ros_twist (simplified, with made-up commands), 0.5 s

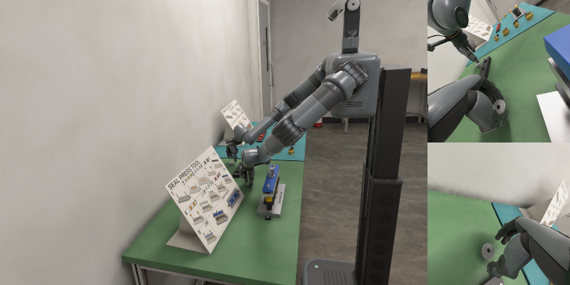R 644 -245 48, -1 0 -100, 62 -79 0, 51, tips 17 13 124, 27 81 125, 6 81 125, -13 40 66. L 498 22 19, 0 0 -100, -38 93 0, 27, tips 16 -26 123, 26 -70 124, 6 -70 124, -13 -41 61. Base. Camera 262 1330 721, 28 -90 -33, -96 -27 -10

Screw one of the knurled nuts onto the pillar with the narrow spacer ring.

right_twist: {linear: {x: 0.000, y: 0.000, z: 0.000}, angular: {x: 0.00, y: 0.00, z: 0.00}}
right_gripper: {position: 0.051}
right_thumb: {thumb_x: 0.000, thumb_y: 0.000, thumb_z: 0.000}
right_index: {index_x: 0.000, index_y: 0.000, index_z: 0.000}
right_middle: {middle_x: 0.000, middle_y: 0.000, middle_z: 0.000}
right_ring: {ring_x: 0.000, ring_y: 0.000, ring_z: 0.000}
left_twist: {linear: {x: 0.000, y: 0.000, z: 0.035}, angular: {x: 0.00, y: 0.00, z: 0.00}}
left_gripper: {position: 0.013}
left_thumb: {thumb_x: 0.000, thumb_y: 0.000, thumb_z: 0.000}
left_index: {index_x: 0.000, index_y: 0.000, index_z: 0.000}
left_middle: {middle_x: 0.000, middle_y: 0.000, middle_z: 0.000}
left_ring: {ring_x: 0.000, ring_y: -0.002, ring_z: -0.004}
cmd_vel: {linear: {x: 0.000, y: 0.000}, angular: {z: 0.000}}
